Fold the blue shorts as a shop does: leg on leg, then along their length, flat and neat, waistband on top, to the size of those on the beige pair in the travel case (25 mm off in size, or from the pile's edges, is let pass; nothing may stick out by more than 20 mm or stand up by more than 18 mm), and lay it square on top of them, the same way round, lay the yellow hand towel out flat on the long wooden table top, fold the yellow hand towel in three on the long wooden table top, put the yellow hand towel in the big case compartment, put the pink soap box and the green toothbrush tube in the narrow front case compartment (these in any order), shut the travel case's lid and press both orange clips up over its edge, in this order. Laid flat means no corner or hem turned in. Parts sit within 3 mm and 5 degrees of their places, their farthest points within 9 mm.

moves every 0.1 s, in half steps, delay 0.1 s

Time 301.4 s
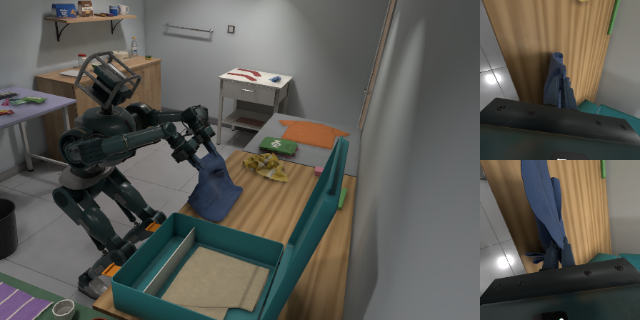C527 R482675576567574497571434474007e390638526 L495674613561576477560437451006e466658697

R538440481501500505500 L539442479502500504500
R536444482502500504500 L538444481502500504500
R531454484 L533454485
R522466487501500503500 L523466489
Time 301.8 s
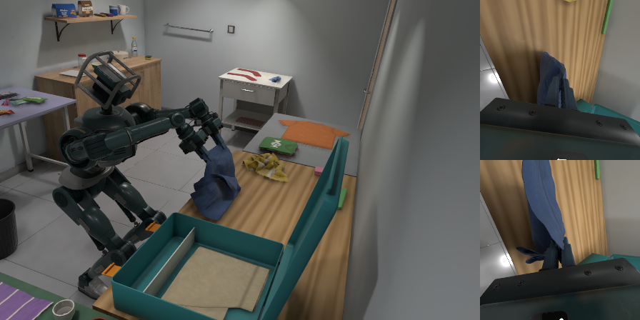C527 R488664573565576498573437473007e393635530 L502664609558578478562439450006e465651689

R511482493 L513482494500500500500
R504494498
hold
hold
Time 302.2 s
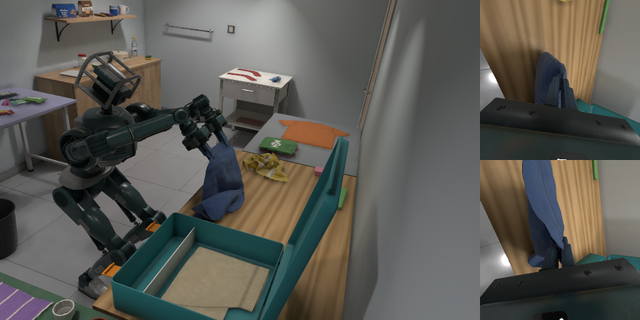C527 R492660571564577499574438473007e395634532 L505659607558579478563440450006e464649686

hold
hold
hold
R500498500
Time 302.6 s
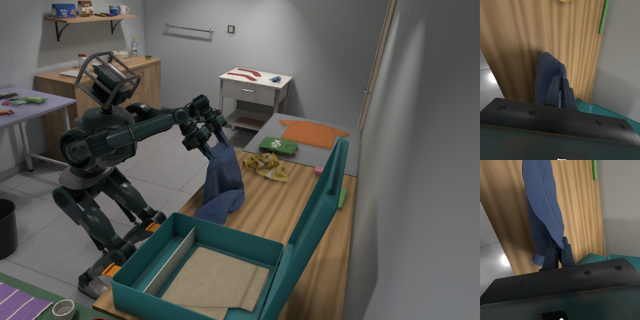C527 R492660571564577498574438473007e395634532 L505659607558578478562440450006e464649686

R500496500 L500496500e499490502
R500490500 L500490500e499484502
R500484500e497480501 L500482500e500478500
R500476500e497474501 L500476500e500474500
R500466500e500466500 L500466500e500466500
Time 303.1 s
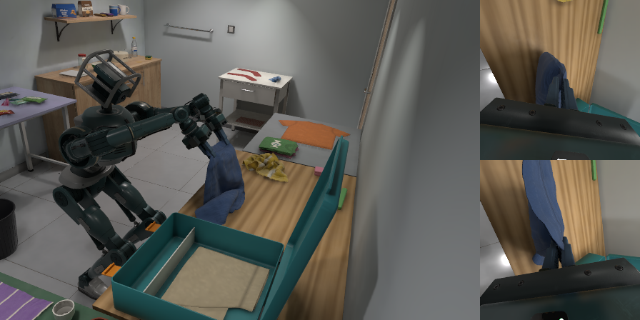C527 R492658571564577498574438473007e395632532 L505657607558578478562440450006e464646687

R500458500e500458500 L499458502e500458500
R500452500e500454500 L499452502e499454497
R500446500e499452502 L500446500e498450496
R498446499e499454502 L500448500e498452496
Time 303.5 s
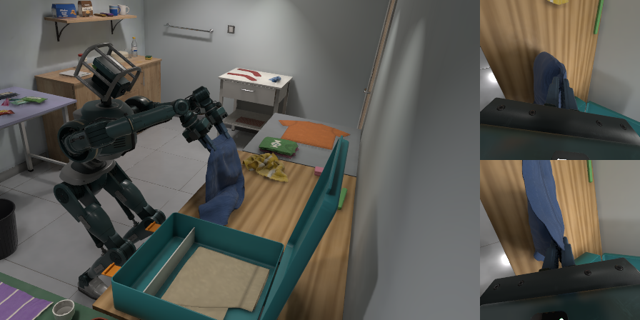C527 R492650571564577498574438473007e395623532 L505649607558578478563440450006e464638687

R498454499e500458500 L500454500e499456497
R500458500e500458500 L500460500e500458500
R500458500e500458500 L500458500e500456500
R499456502e500458500 L499456502e500456500
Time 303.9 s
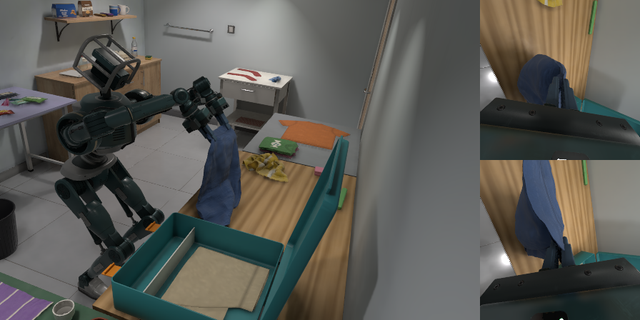C527 R492640571564577498574438473007e395614533 L505639607558579478563440450006e464628686

R499458502e500458500 L499458502e500458500
R500460500e500458500 L500460500e501460498
R500458500e500458500 L500458500e499458497
R500458500e500458500 L500456500e499456497
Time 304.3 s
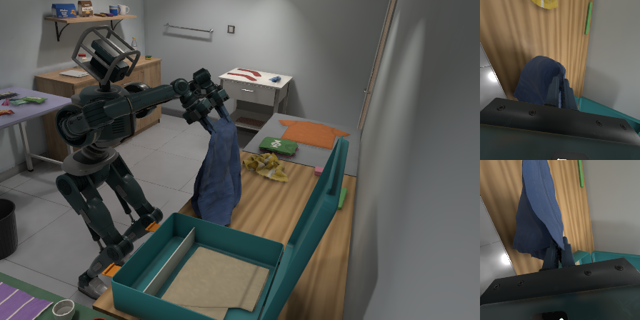C527 R492631571564577498574438473007e395605533 L505630607558579478563440450006e464620686

R500458500e500458500 L499458502e500458500
R500458500e498458499 L500460500e500458500
R498456499e500458500 L500458500e500456500
R498456499e498458499 L500456500e499456497
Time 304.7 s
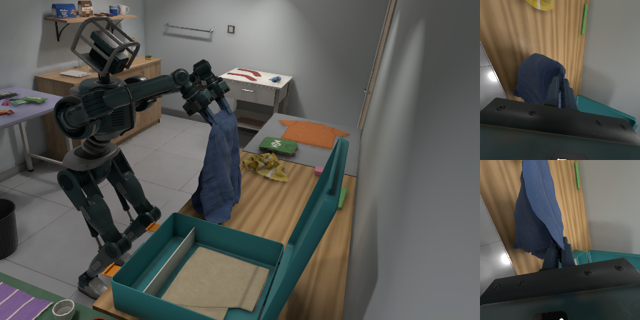C527 R492622571564577498574438473007e395597533 L505621607558579478563440450006e464611686

R500458500e500458500 L497458501e501458498
R500456500e500458500 L499456502e501458498
R500458500e500458500 L500458500e500458500
R500460500e498458499 L500460500e500458500
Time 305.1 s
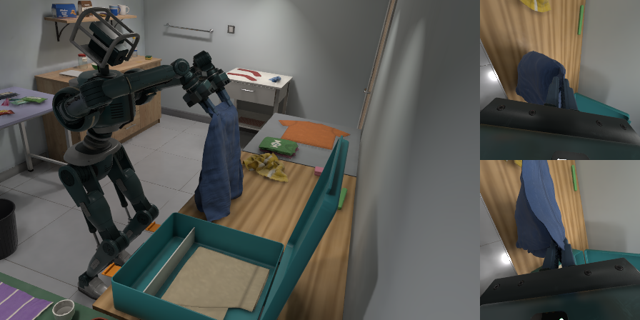C527 R492613571564577498574438473007e395588533 L505612607558579478563440450006e464602686

R500458500e498458499 L500460500e500458500
R498456499e500458500 L499456502e500456500
R497456501e500458500 L499456502e500458500
R499458502e500458500 L500458500e500458500
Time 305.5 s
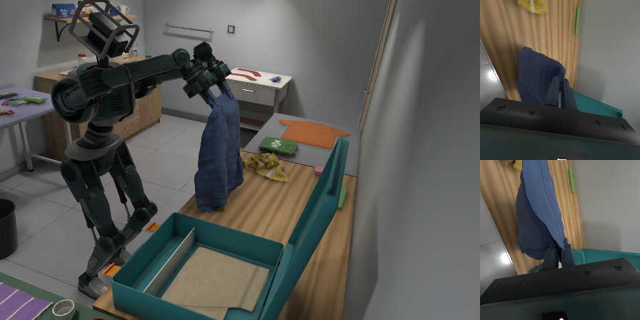C527 R492604571564577498574438473007e395579533 L505604607558579478563440450006e464593686

R500456500e500458500 L500458500e501458498
R500458500e500458500 L500458500e500456500
R500456500e498458499 L500458500e500456500
R500456500e500456500 L500456500e500456500
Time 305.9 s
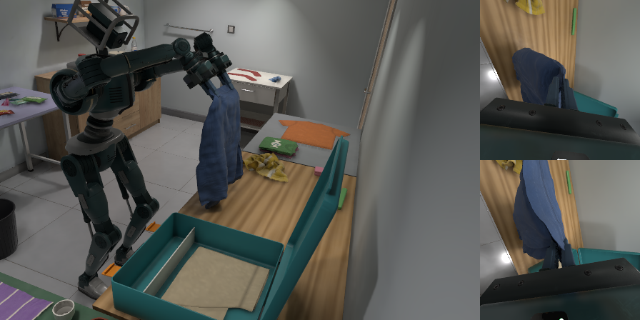C527 R492596571564577498574438473007e395570533 L505595607558579478563440450006e464584686

R500456500e498456499 L499456502e500456500
R498460499e498458499 L499462502e500460500
R498468499e499462497 L500470500e502466501
R500476500e499470497 L500476500e502472501
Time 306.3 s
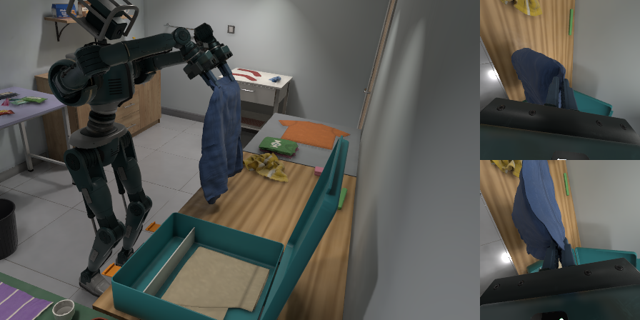C527 R492587571564577498574438473007e395561533 L505586607558578478563440450006e464576687

R500486500e499482497 L500484500e502482501
hold
hold
hold
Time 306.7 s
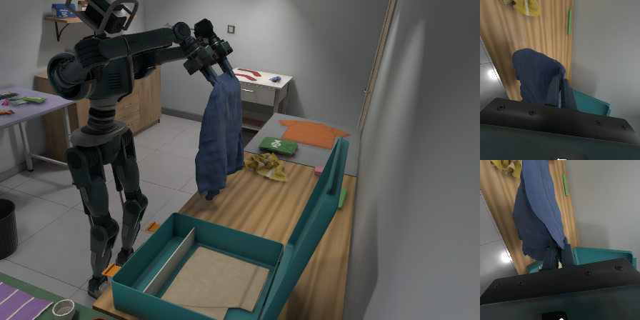C527 R492584571564577498574438473007e395557532 L505583607558579478563440450006e464572687

hold
hold
hold
hold
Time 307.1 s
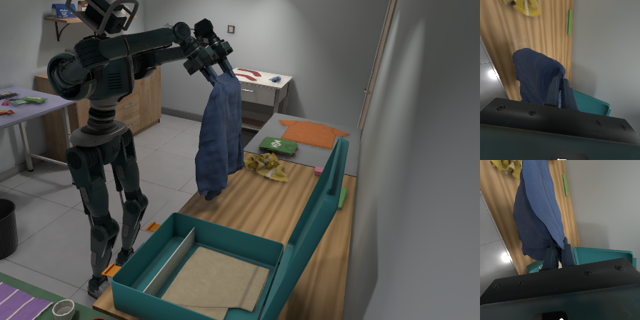C527 R492584571564577499574438473007e395557532 L505583607558578478563440450006e464572687

hold
hold
hold
hold
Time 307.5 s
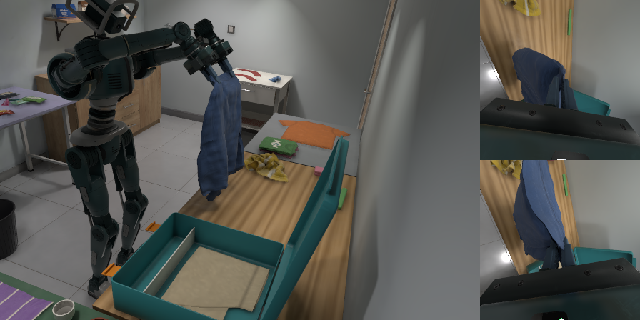C527 R492584571564577498574438473007e395557532 L505583607558578478563440450006e464572687

hold
hold
hold
hold
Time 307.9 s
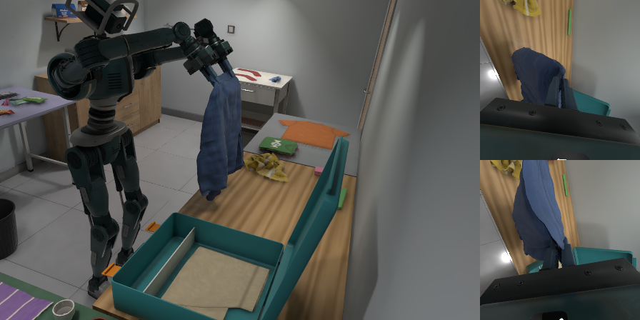C527 R492584571564577498574438473007e395557532 L505583607558578478563440450006e464572687

hold
hold
hold
hold
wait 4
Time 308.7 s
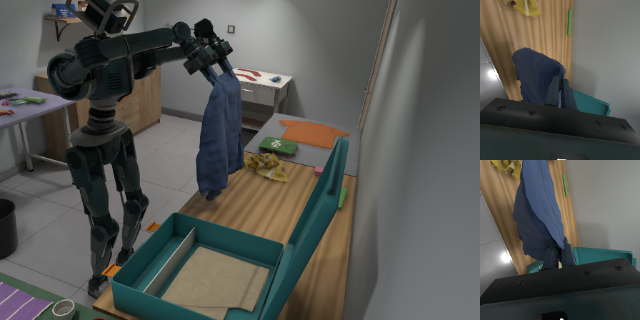C527 R492584571564577498574438473007e395557532 L505583607558578478563440450006e464572687

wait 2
B501500500
B509500500
B523500500
B538500499
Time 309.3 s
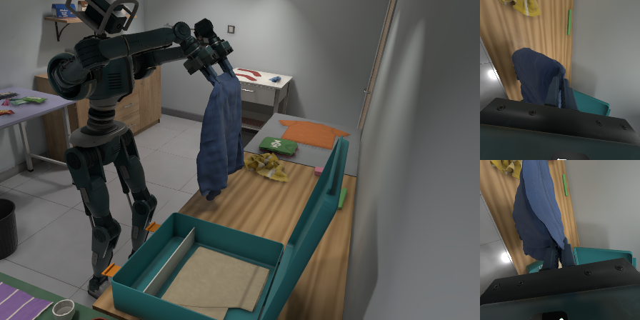C527 R492583571564577498574438473007e396557532 L506583607558578478562440450006e465572686

B550500499
B558500499
B563500500
B564500499
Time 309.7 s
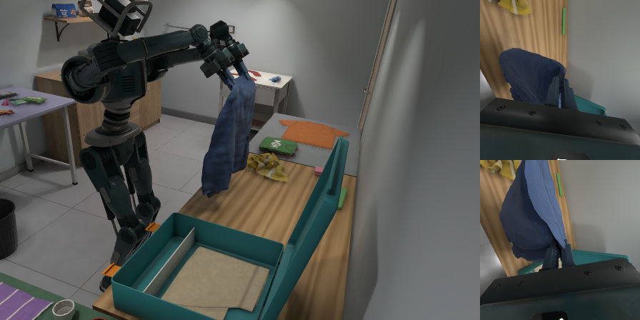C527 R510584564564577498574438473008e413557525 L524583600558578478562440450006e483572680

B561500499
B553500499
B543500500
B530500500
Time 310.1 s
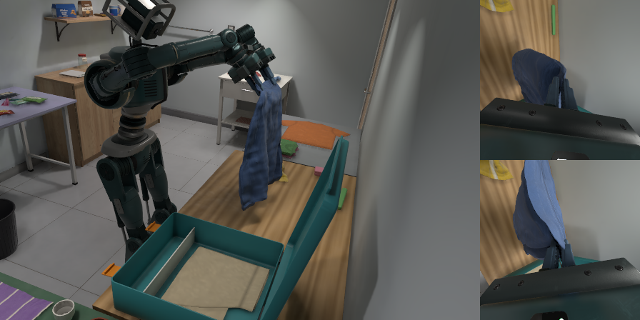C527 R535584554563577498574439473007e437557516 L548583590558579478562440450006e507572670

B516500500
hold
hold
hold
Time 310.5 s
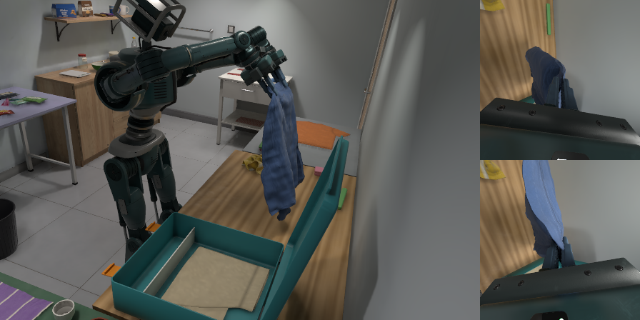C527 R543584551563577498574439473007e445557513 L556583587558579478562440450006e515572667

hold
hold
hold
hold
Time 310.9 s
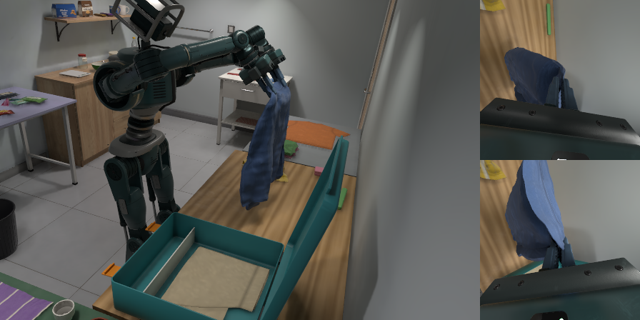C527 R542584552564577498574438473007e445557513 L555583588558579478562440450006e514572667

hold
hold
R500500500
hold
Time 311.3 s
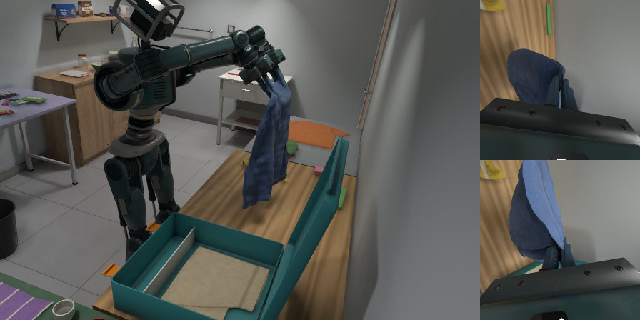C527 R542584552564577498574438473007e445557513 L555583588558578478562440450006e515572667

hold
hold
R518494494499500497500 L518498494499500497500
R536488487499500495500 L538498488499500495500
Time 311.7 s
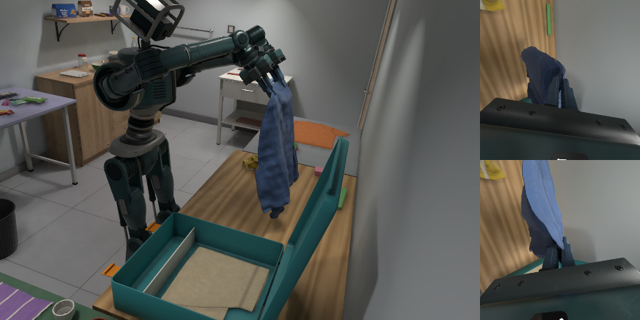C527 R542584552564577498574438473007e445557513 L555583588558578478562440450006e515572667

R559484480498500492500 L558498482498500492500
R572484474496500491500 L573498477496498491500
R578486472496500488500 L578496475496498488500
R577488474495500485500 L577496474496500488500
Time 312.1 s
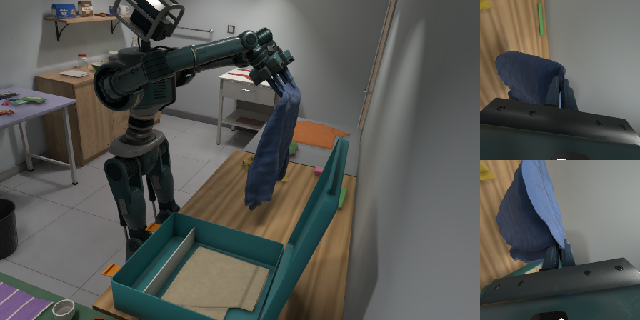C527 R553581548567574497571435474008e450558517 L566582584562575477560436451006e514572663

R573492472496500488500 L574498475496500488500
R573496472496500488500 L574500475496498488500
R575506473497500489500 L576510471496498491500
R576516471496502491500 L578518472498500492500
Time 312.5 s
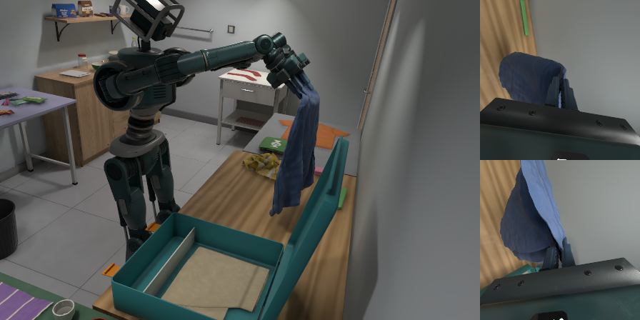C527 R568580542573568495565428476008e459562525 L582582579567570475555430454006e513573654

R565524474498502492500 L566528477498500492500
R548528483497500493500 L548532483498500492500
R520528491 L521534492
R496530500500500500500 L495534501500500500500
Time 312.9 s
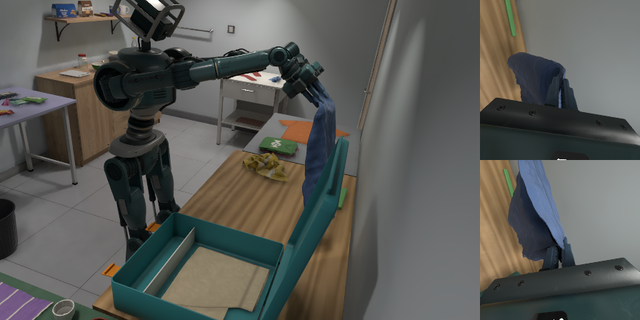C527 R582585537576564494562425477007e467568536 L595588574570566474551427455006e509574641

R474534508501502503500 L475538510501500503500
R463540515501500505500 L463542515501500505500
R456542515503500507500 L456546518503500507500
R456544515503500507500 L454546519503500507500
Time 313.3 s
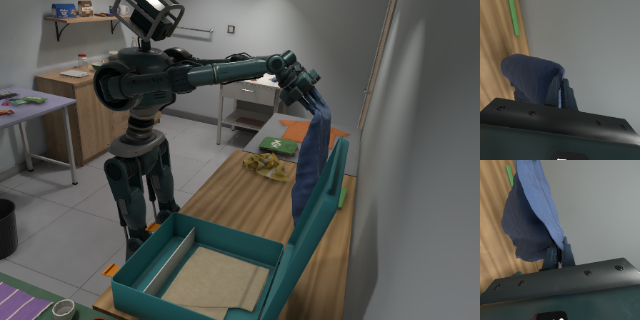C527 R578592539575566494563426477008e464570529 L592596575569567474552428454006e513579649

R456544515503500507500 L455546517502500508500
R457544516503500507500 L456544518502500508500
R456546515502500508500 L457546516504500509500
R456548515502500508500e481502474 L456546515505500508500
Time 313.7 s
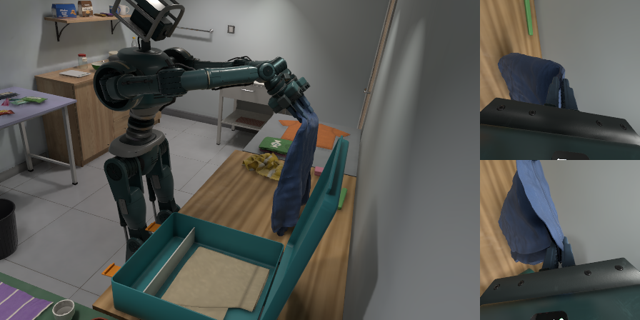C527 R569602542572569496566430475008e459571520 L583605579566571475556431453006e516584659

R456546515503500507500e480498476 L455546517503500507500
R456546515503500507500 L454544519503500507500
R455546517502500508500 L454546519504500509500
R455548517502500508500 L455546517504500509500
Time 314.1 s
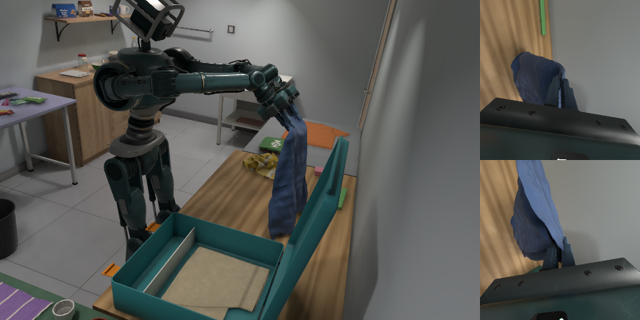C527 R560612545568573497570433474007e454571515 L573615582563574476559435452006e517589665

R453550516502500508500 L454548519504500509500
R452552517504500509500 L452548517504500509500
R452552517504500509500 L451550519504498509500
R452552517503500511500 L452550517504500512500
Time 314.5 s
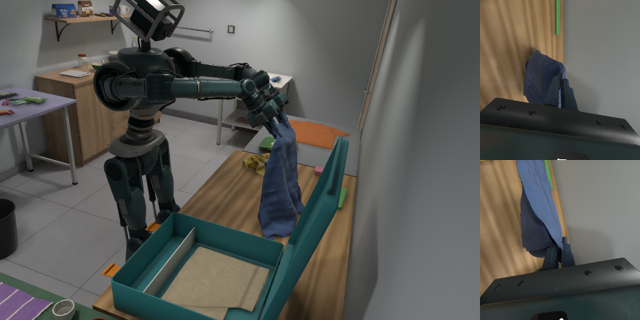C527 R550622549564577498574438472007e451573511 L564625586558579478563440450006e517594670

R452550517503500511500 L451548519504500512500
R451548519505500510500 L449546518505500510500e498514518
R449546518505500510500 L448544520505500510500e498512518
R449544518503500511500 L449542518503500511500e498512518
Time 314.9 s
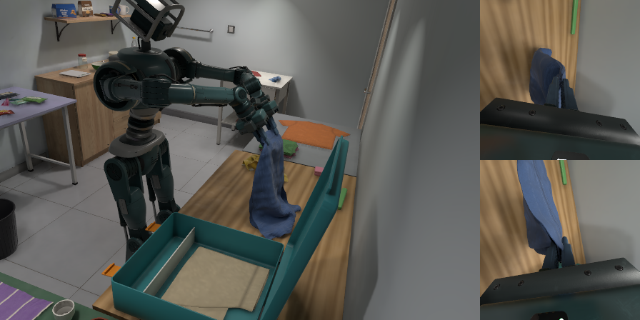C527 R540633553558581500578445471007e449576508 L553635590552583481567446449006e517598674

R449544518503500511500 L449540518503500511500e498516515
R451542519504500509500 L451538519505500510500
R449540518504500509500 L449538518505500510500
R449538518503500511500 L449536518505500510500
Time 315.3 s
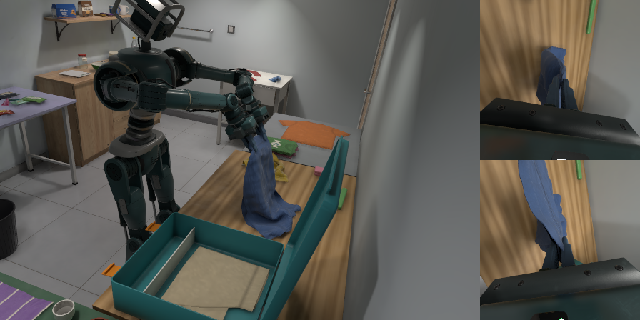C527 R529642557552585503582451469007e447579506 L543643593546587483571453448006e517601678

R458530514504500509500 L459528517504500509500
R470522510503500507500 L471518513503500507500
R484512507 L484510507
L495504501501500503500
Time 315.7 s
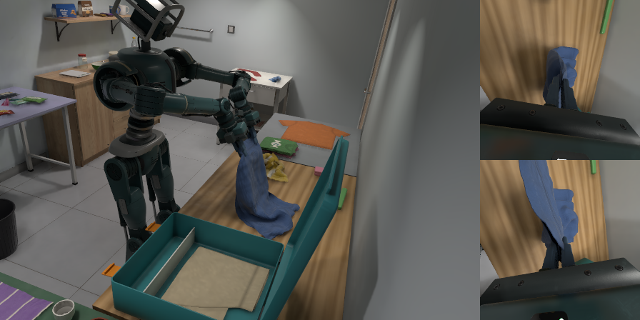C527 R521649560547588505584457468007e445581504 L534649597540590485573458446006e516604680

L500500500
hold
hold
hold
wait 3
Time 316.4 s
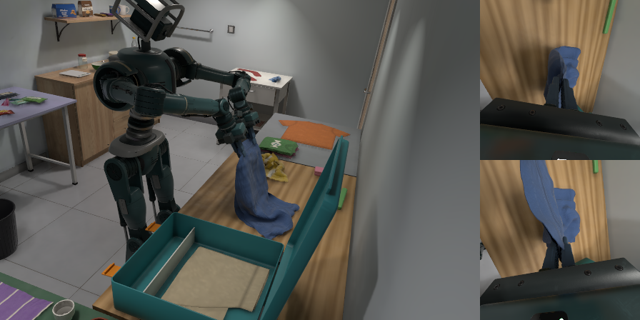C527 R520649560546588505585457468007e445582504 L534650597539591485574459446006e516605680

hold
R489506503501500503500e498496499 L491506504
R480514506e498500499 L479512508501500503500
R468522511501500505500e494504494 L467520512501500505500
R458526514503500507500e493508493 L457526516503500507500
R453528516503500507500 L454528519505500508500
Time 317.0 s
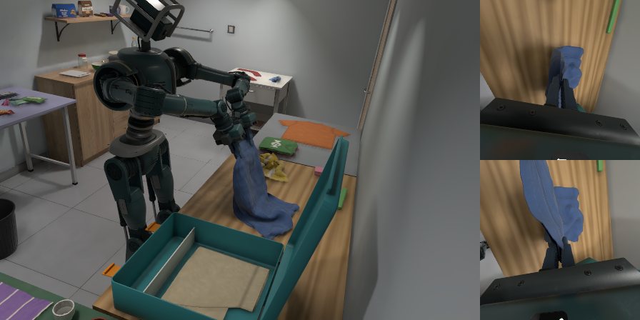C527 R516652562544589505586459468007e445582504 L530652598538591485574460446006e516606681

R452528517503500507500 L454526519505500508500
R452526517502500508500 L452524517502498508500
R452524517502500508500 L451524519502500508500
R451522519502500508500 L450520521504500509500
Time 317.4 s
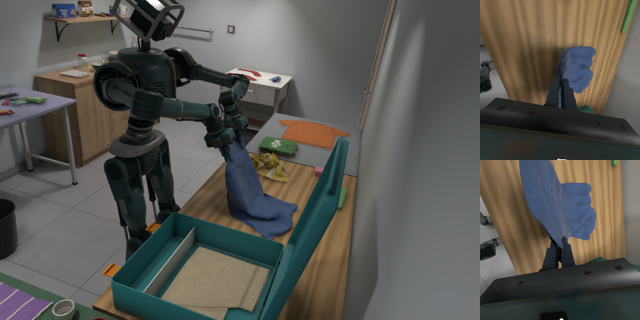C527 R506658565540591507587464467007e444584502 L520658602533593487576466446006e515609683

R449522518504500509500 L448520520505500510500
R449522518503500511500e497506498 L449518518505500510500e498508503
R449520518503500511500e498504499 L449518518504500509500e497508505
R448516520504500509500e498504499 L448516520504500509500e497510505
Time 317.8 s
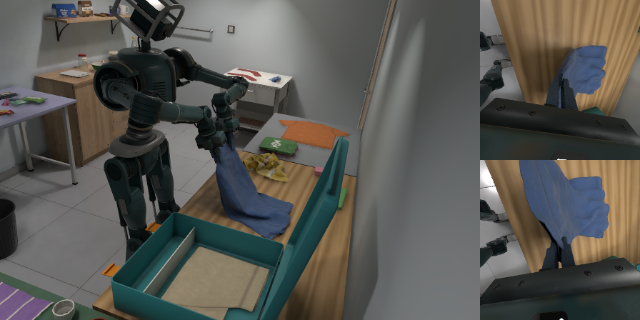C527 R496662569534594509590471466007e443587502 L510662606527596490578472444006e514612684

R448516520504500509500 L448516520505500510500e497514505
R456514515504500509500 L457510516504500509500e496510502
R468508511503500507500 L468506511503500507500e498506499
R482504506 L484504507
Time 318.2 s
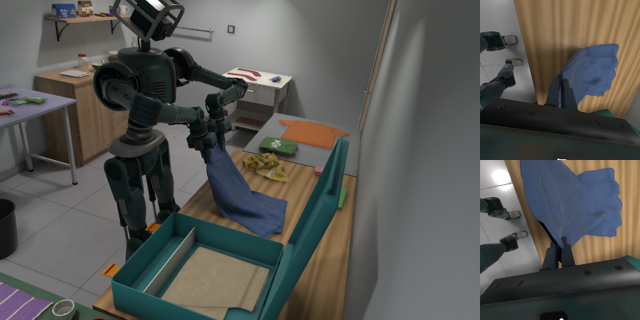C527 R486665573528595512591478466007e443588502 L500665610521597492580478444006e513614685

L493502503
hold
hold
hold
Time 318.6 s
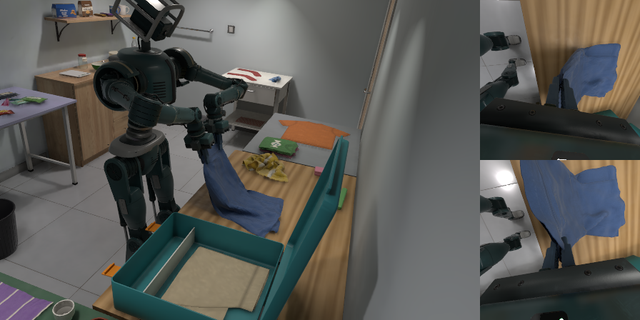C527 R483666574527596512591479465007e442588501 L497666611520598493580480444006e513615685

hold
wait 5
R495512504 L493512503
R489528507 L487528506500502500500
R480546509 L481544512500504500500
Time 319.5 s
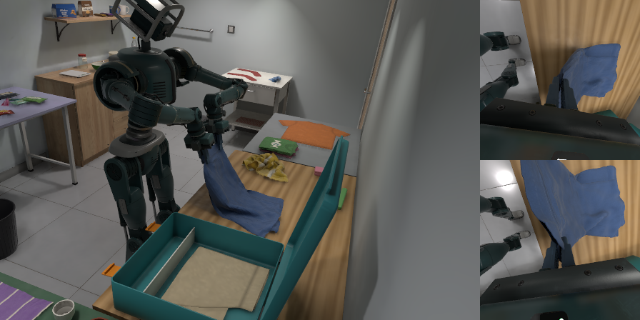C527 R483667574527596512591479465007e443589501 L497666611520598493580480444006e513615685

R477558511 L477554514502504501500
R475562515 L475558515502504501500
R475560515 L473560514500504500500
R476558513 L475558515500506500500e477542514
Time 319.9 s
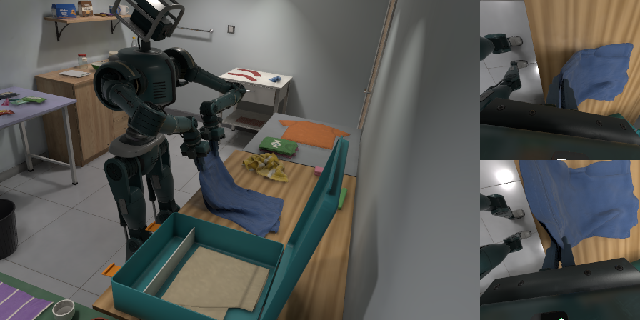C527 R479678576527596512591479465007e444597503 L493677613519598493579480442006e510621687

R476558513 L476554513e476544513
R477554514 L478552513501504498500
R478552513e507538516 L478552513
R480550514498500499500 L478550513
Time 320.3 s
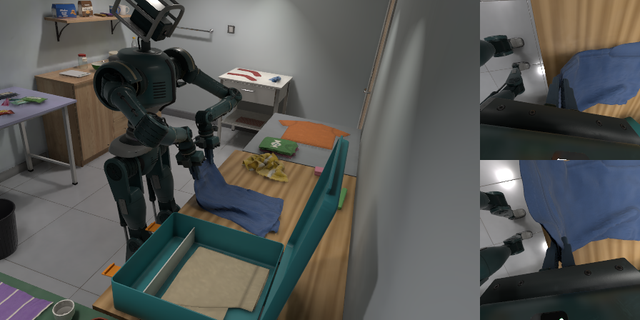C527 R474690579527596512591479465007e445607505 L488689616520598493577480439006e506629689

R480550514 L480548514
R481548512499500497500 L480548514499500497500
R480548509 L481546512e474530512
R482546510499500497500 L482544510499500497500e469534516
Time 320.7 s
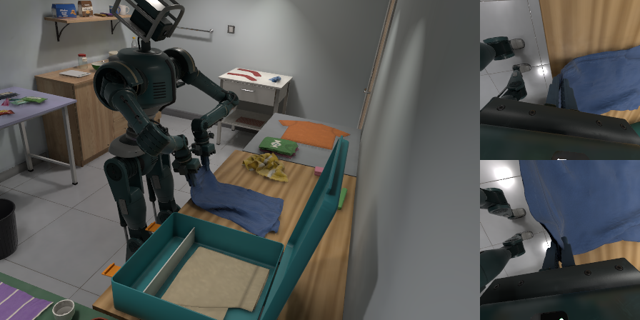C527 R470700582528595512591478466007e446616508 L484699619521598493576479438006e502635691

R484542511 L484542511
R485534509499500497500 L487534511498500499500
R490524505 L490524505498500499500
R496512502 L495514504
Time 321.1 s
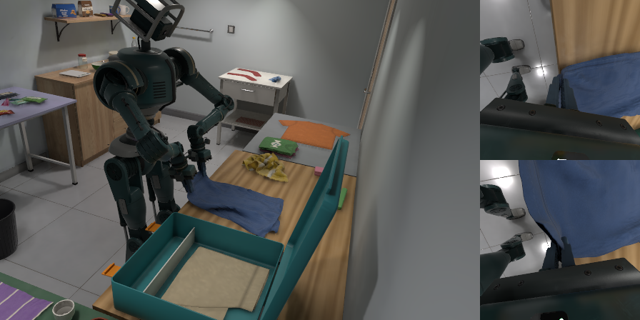C527 R466709584529595511591476466007e445623511 L480708621522597492576477439006e497640693

R499504502 L497504501
hold
hold
R500500500500500500529 L500500500500500500530
